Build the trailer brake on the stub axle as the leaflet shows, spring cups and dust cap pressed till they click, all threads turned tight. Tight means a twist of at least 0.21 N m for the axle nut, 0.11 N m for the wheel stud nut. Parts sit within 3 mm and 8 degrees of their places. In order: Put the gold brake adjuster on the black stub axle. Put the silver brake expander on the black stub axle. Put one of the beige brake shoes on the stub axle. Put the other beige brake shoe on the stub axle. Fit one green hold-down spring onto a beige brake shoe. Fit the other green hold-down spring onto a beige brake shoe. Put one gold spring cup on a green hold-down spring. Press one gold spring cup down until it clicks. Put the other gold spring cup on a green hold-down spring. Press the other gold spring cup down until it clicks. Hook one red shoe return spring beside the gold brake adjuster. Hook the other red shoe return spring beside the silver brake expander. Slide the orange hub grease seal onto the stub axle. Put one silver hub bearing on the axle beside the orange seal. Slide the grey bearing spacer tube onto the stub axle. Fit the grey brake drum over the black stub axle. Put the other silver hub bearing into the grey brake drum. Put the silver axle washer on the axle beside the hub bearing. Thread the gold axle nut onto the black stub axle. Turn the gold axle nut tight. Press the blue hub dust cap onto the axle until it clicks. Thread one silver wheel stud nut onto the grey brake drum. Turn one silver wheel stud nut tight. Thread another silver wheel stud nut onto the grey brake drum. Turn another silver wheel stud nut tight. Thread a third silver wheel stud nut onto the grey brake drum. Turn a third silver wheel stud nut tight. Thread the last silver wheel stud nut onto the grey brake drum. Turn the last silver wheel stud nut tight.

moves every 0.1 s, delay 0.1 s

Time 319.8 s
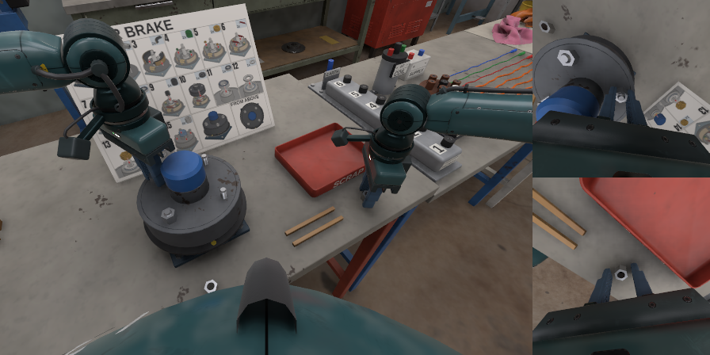C548 R554614334500600500511500599034e611539291 L450590327499600501419499559018e386529289

L500500499499506500500
hold
hold
R500500500501500500480 L500500499500500500510
L500500499500500500507
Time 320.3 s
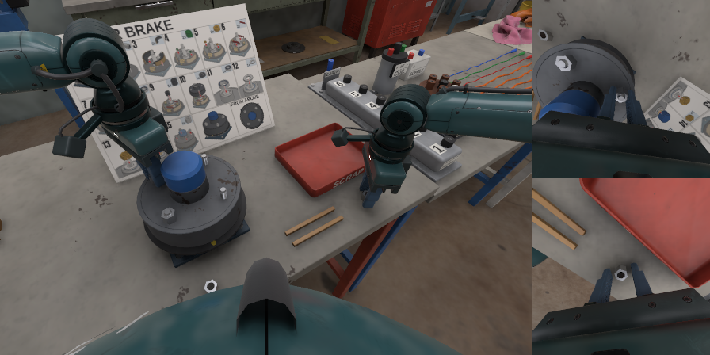C548 R554614334500600500511500599034e611539291 L450590327499600501424499565018e386529289

L500500500
hold
hold
hold
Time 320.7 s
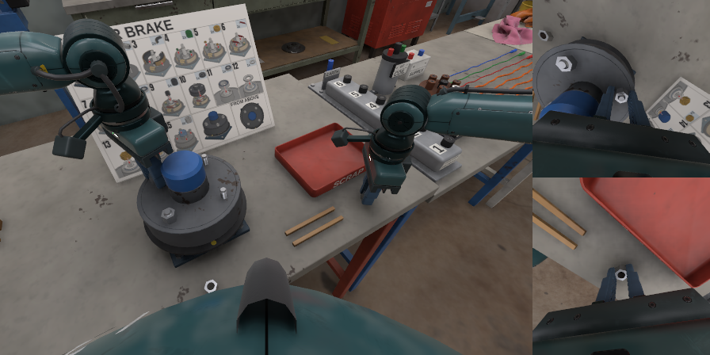C548 R554614334500600501511499599018e611539291 L450590327499600501424499565025e386529289

R500499500499500500495 L500499500
R500495500 L500495500
R498489500500499501500 L499489500500499500500
R491481497500493501500 L496481499500491500500
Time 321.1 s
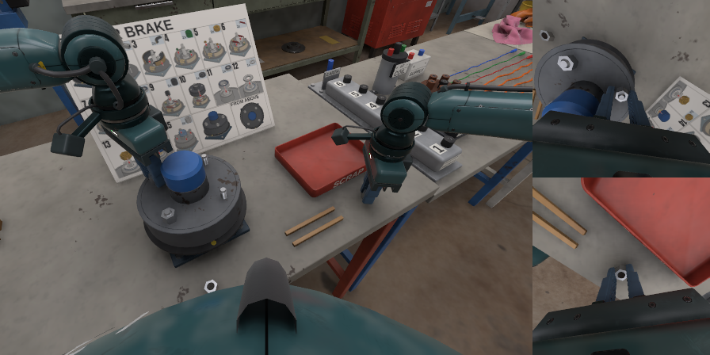C548 R554612334500600500511500599018e611539291 L450588327499600501424499565025e386529289

R482474495500484500500 L491476498500482500500
R470472494500472500500 L483479497499474500500
R460473491500462500500e479485517 L475485496499469499500e486494481
R458478490500458500500e474486519 L470495496500464500500
